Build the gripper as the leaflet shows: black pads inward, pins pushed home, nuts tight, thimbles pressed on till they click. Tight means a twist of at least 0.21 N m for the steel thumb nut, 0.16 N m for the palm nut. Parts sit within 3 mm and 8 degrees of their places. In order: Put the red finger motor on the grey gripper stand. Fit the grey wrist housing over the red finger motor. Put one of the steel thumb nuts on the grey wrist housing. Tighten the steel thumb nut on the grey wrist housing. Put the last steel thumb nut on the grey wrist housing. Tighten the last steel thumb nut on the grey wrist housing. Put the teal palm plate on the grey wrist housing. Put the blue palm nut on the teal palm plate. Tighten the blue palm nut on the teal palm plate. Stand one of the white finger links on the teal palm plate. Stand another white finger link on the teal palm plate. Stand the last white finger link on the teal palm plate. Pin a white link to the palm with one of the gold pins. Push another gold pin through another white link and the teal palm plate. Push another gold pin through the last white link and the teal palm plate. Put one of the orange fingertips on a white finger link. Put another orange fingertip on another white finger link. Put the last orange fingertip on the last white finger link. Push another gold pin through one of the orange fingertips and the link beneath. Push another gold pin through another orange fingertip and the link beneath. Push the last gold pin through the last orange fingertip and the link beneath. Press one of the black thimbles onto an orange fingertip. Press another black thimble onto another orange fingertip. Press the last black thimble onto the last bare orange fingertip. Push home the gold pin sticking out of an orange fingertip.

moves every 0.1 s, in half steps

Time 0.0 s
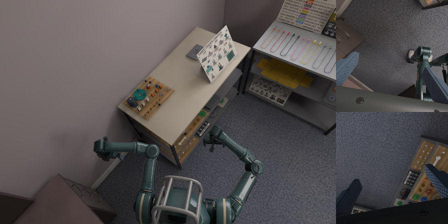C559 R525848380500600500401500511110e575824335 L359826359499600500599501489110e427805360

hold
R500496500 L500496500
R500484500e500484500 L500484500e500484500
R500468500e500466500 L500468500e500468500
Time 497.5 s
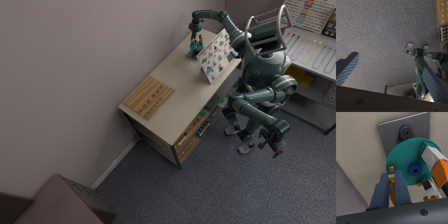C559 R507857654486597481577499437011e563780612 L585780348500600499463501593110e553759408

R492498492
R492498492
hold
R499500498500498500500
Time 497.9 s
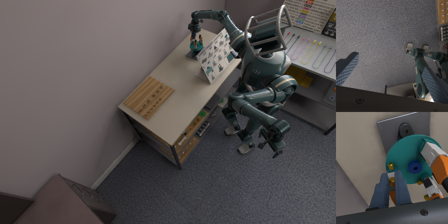C559 R506857653486597482577499437011e563779612 L585780348501600499463501593110e553759408

R499500498
hold
hold
R500500500500500500515
R500500500500500500509
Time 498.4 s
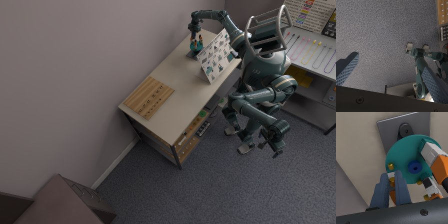C559 R506857653486597482578499437011e563779612 L585780348500600499463501593110e553759408

hold
hold
R500500500
hold
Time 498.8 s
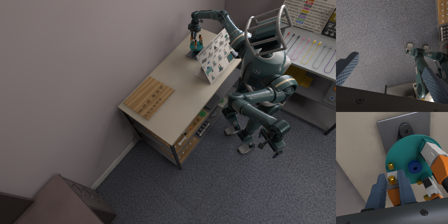C559 R506857653486597482578499437020e563779612 L585780348500600499463501593110e553759408

hold
R505500507498500501500
R507500512
R511502515498498501500
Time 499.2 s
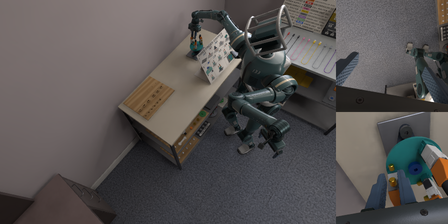C559 R507857654486597481578499437020e562780612 L585780348500600499463501593110e553759408

R508502514
R504500509
hold
hold
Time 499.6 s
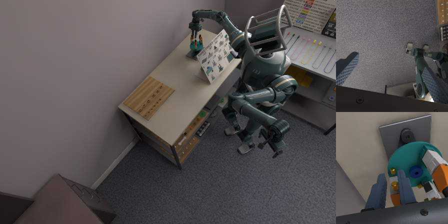C559 R508857656486597481578499438020e561781611 L585780348500600499463501593110e553759408

R502500499500500500487
hold
hold
hold
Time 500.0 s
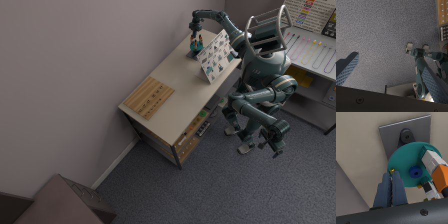C559 R508857656486597481578499438004e561780612 L585780348500600499463501593110e553759408

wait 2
R497500499
R496500495
R495500493500498500500
R495500493
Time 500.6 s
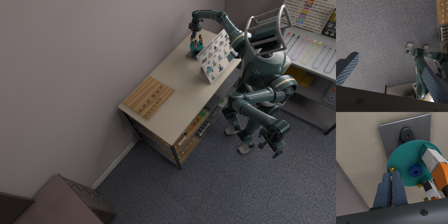C559 R508857656486597481579499438004e561780612 L585780348501600499463501593110e553759408

R496500495
hold
hold
hold
R508488508500498500500
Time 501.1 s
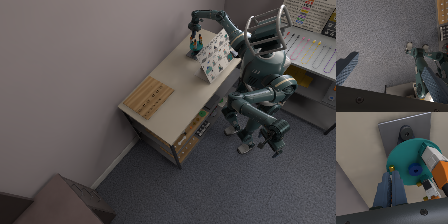C559 R507857655486597480579499439004e561780612 L585780348500600499463501593110e553759408

R521474517503494501500
R544468526510480502500
R562468527517464504500
R575468513523450503500
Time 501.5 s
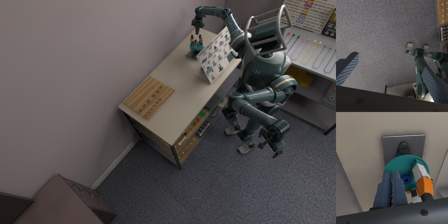C559 R518850660488598486589505455004e570777614 L585780348501600499463501593110e553759408

R577468490525440502500
R570472465526436500500
R558484444527436497500
R541500430526436495500
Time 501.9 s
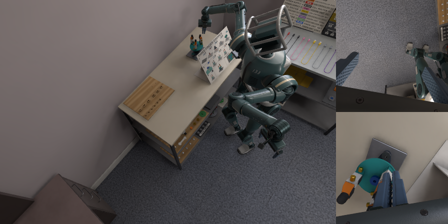C559 R532845652492600502600508502004e593767613 L585780348500600499463501593110e553759408

R524514424523438492500
R497530429518448492500
R479540442514460492500
R470542461507476495500
